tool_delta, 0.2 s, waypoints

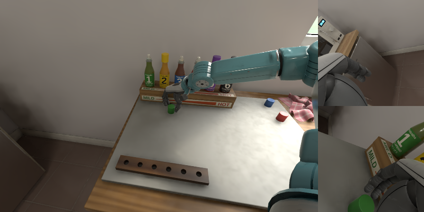R 57 396 494, -3 100 4, -65 -5 76, 44, tips 15 18 125, 24 77 126, 6 76 125. L -485 124 -90, 0 100 0, 58 0 -81, 96, tips 15 12 123, 21 -106 124, 4 -106 125. Base. Head -36 39. Camera 446, 0 63 78, 100 0 0

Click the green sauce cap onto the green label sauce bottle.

R500500504500500500501t500500500i500500500m500500500 L500500500 B500500500
